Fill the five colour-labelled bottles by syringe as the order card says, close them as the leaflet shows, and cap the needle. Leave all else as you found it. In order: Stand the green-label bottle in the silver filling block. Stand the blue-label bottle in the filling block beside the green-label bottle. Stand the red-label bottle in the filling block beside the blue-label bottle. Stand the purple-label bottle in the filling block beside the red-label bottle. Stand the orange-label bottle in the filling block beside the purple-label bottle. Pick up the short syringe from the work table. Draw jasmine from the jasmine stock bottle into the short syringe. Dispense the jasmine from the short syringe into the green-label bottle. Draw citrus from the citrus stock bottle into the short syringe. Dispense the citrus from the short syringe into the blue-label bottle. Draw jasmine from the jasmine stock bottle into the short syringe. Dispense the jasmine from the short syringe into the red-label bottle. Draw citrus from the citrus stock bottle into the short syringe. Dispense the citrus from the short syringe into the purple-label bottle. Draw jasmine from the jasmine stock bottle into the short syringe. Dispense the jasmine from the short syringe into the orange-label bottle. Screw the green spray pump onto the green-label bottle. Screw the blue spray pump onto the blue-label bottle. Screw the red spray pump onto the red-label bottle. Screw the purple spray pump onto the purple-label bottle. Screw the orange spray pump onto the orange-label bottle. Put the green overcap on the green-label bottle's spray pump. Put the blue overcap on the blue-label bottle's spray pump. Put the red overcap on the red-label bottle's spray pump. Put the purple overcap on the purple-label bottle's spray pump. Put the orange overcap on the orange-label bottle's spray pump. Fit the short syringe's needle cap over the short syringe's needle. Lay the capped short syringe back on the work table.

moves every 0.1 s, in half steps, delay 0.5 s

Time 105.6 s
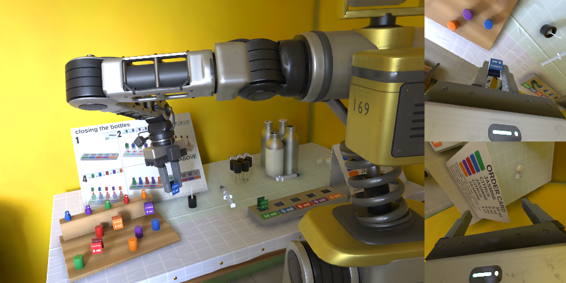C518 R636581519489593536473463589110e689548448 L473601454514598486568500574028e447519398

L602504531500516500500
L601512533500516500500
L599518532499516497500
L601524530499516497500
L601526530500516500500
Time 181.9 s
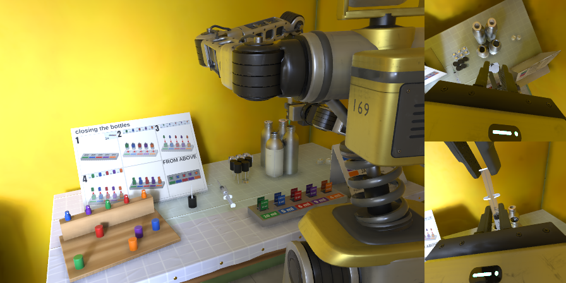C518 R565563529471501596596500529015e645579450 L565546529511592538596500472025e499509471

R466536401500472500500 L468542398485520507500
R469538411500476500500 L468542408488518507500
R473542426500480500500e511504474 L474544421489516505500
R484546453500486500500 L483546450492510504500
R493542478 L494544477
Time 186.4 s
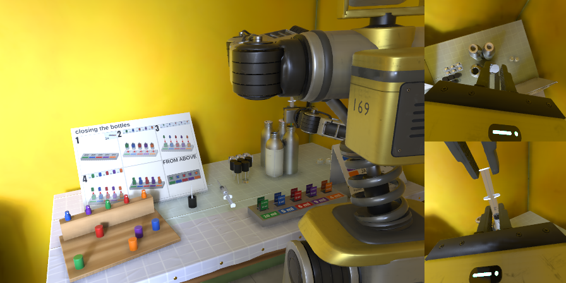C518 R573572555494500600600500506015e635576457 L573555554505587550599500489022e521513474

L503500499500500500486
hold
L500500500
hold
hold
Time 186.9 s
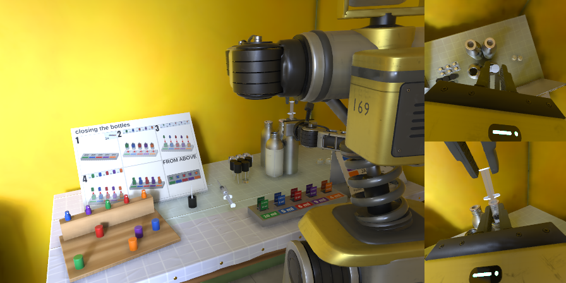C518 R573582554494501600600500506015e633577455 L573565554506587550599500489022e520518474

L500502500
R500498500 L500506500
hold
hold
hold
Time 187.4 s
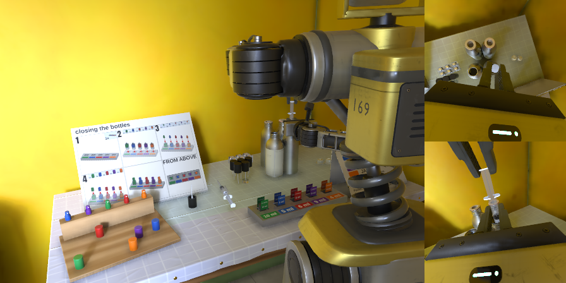C518 R573582555494501600600500506015e633577456 L573565554505587550599500489015e520518474

hold
hold
hold
hold
hold
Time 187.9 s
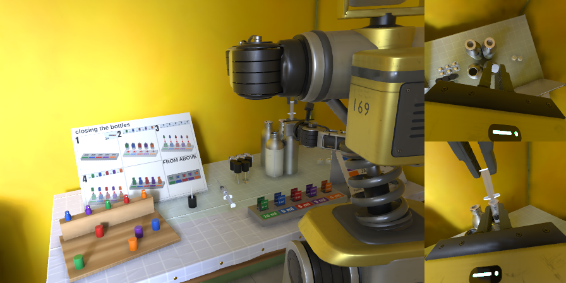C518 R573582555494502600600500506015e633577455 L573565554506587550599500489015e520518474

hold
hold
hold
hold
hold
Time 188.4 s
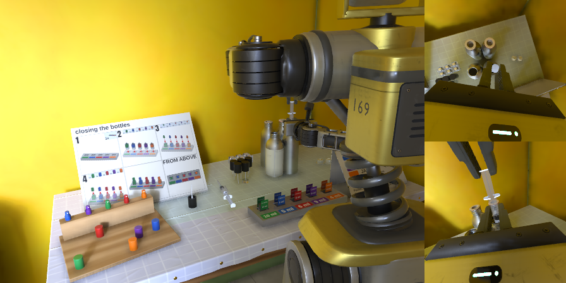C518 R573582555494502600600500506015e633577456 L573565554506586550599500489015e520518474

hold
hold
hold
hold
hold
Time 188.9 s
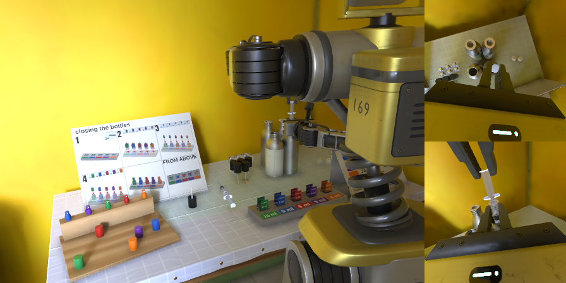C518 R573582555494502600600500506015e633577456 L573565554506586550599500489015e520518474

hold
hold
hold
hold
hold
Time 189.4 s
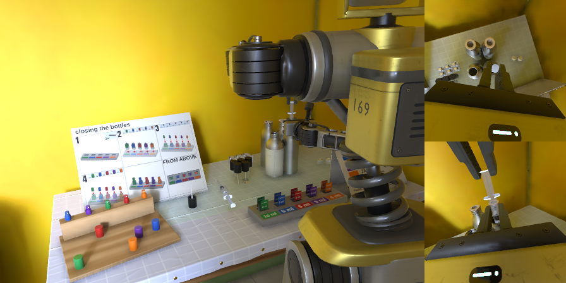C518 R573582555494502600600500506015e633577456 L573565554506587550599500489015e520518474

hold
hold
L500500500
R500500500 L500500500500500500510
hold
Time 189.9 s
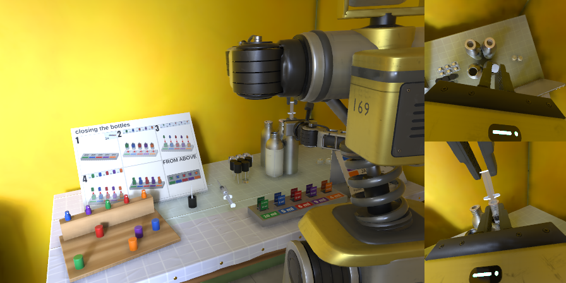C518 R573582555494501600600500506015e633577456 L573565554506587550599500489015e520518474

hold
hold
R500498500 L500494500
R500476500 L500472500
R502448501 L500446500
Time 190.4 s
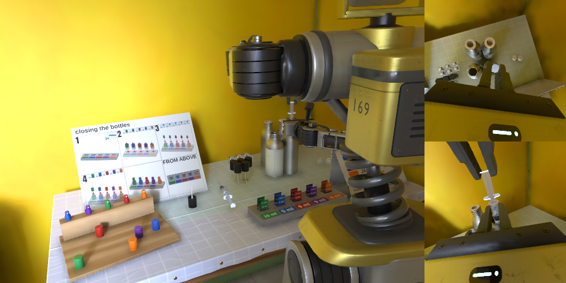C518 R573582555494501600600500506015e633577456 L573565554505587550599500489015e520518474

R502428501 L500428500
R500418500e506486519 L500418500
R498412499e506482523 L501414498
R497420491500498500500e506484519 L497420491497502501500
R487456459502486501500e522500496 L488456458494512501500
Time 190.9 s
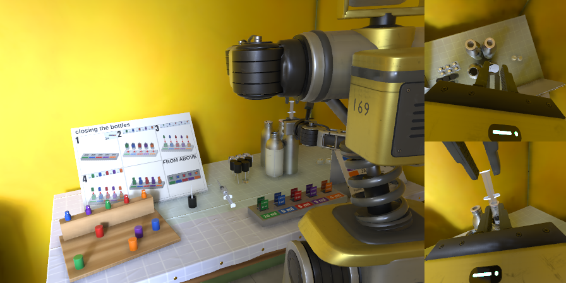C518 R573580555494501600600500506015e633577456 L573563554505587550599500489025e520517474

R474498424502474501500e541518472 L474498424492522502500
R465524406500468500500e550524459 L468526405489528502500
R464532400500468500500e549522456 L467536400486530503500
R465538399500466500500e549518456 L469540396485532504500
R465538399500466500500e547514457 L469542396484532506500
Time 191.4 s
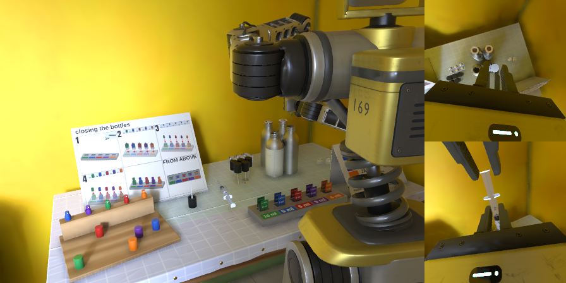C518 R573558554493501600600500507015e635573460 L573541553506587549599500488025e522506474

R465538399500466500500e543510459 L466542397485530507500
R465538399500466500500e540508459 L467542395485530507500
R465536399502466501500e534506460 L467540395485532507500
R464536400502466501500 L467540395487532508500
R464538400500466500500 L467540395487530508500
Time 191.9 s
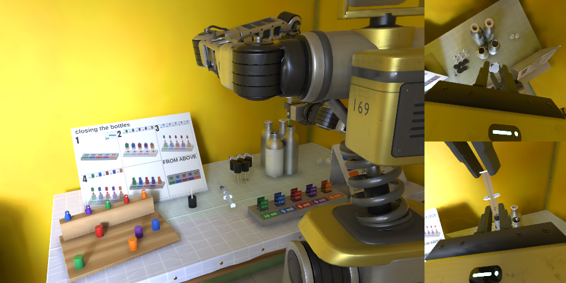C518 R564563529466501594594500534015e648579450 L565546529515591538593500464025e497510470

R467538400500466500500 L468542398489530509500
R470538409500468500500 L469544406489528509500
R474540424500474500500e512504472 L474544421490522508500
R483544454500484500500 L483546450494514505500
R492542480500492500500 L494544477498508503500
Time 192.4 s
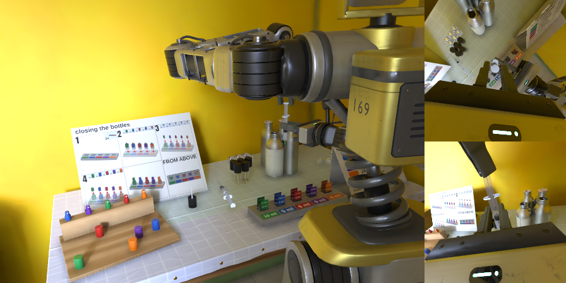C518 R555573502438501578578500562015e658581439 L556556501517596523579501438025e481515462

R497526493 L498528492
hold
hold
hold
R502516501 L499516502
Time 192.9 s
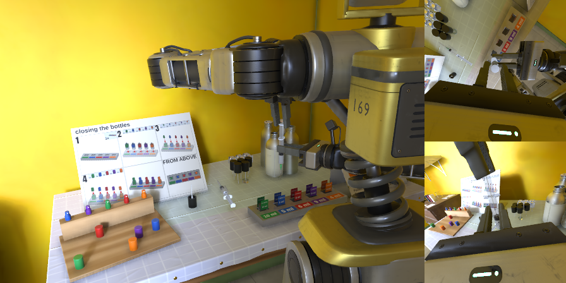C518 R547584480420501561561500580015e661583429 L549567480514598512563500423025e472520456

R502532501 L499532502498500499497
R502534501 L499536502
R500530500 L499530502
R500518500 L500518500
R500506500
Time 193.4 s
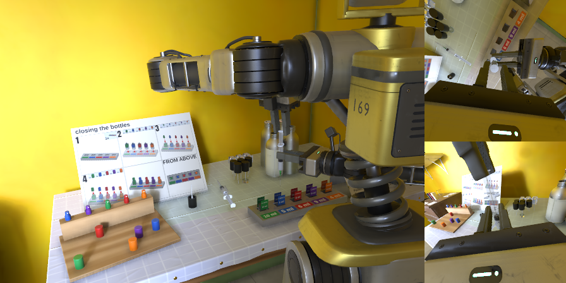C518 R547587479420501559559500580015e661583427 L549571478513598511562500422025e472522455

hold
L500498500500500500486
hold
hold
hold
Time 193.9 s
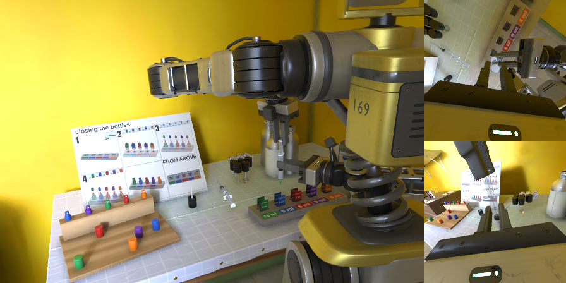C518 R547594479420501559559500580015e659585422 L549579479514598510562499422022e471526454

L502500501
R500498500 L502504501
R500496500 L500508500
R500494500500500500500 L500512500
L500514500
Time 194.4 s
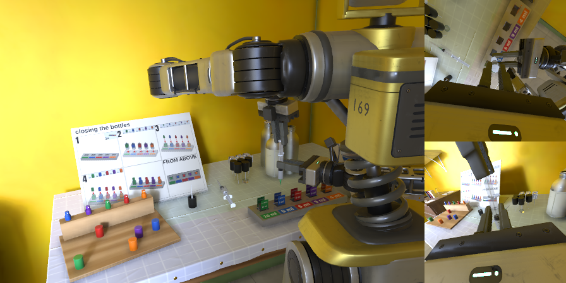C518 R547594479420501559559500580015e659585422 L549579479514598510562500422015e471526454

L500514500
R497490501 L498514499
hold
L499514497
L501516498
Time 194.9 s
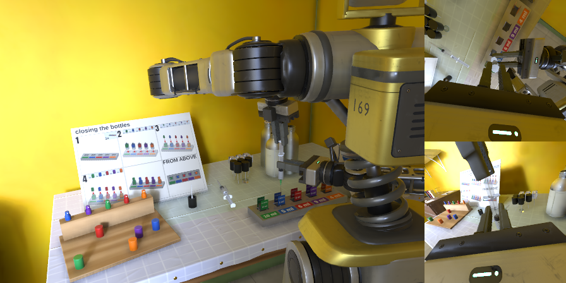C518 R548595479420502560560500580015e659585422 L549579479514598510562499422015e471526454

hold
L501516498
hold
L501516498
L501516498
